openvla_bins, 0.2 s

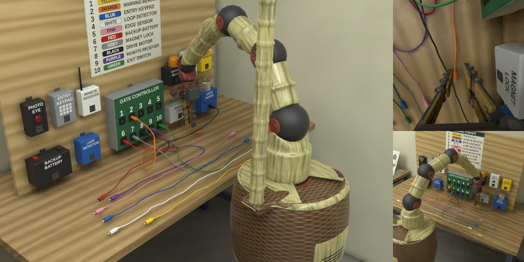R -25 -43 2188, 6 88 47, -62 -34 71, 24. Base. Camera 1733, 0 -90 -43

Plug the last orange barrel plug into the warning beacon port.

128 138 133 128 128 128 45 128 128 128
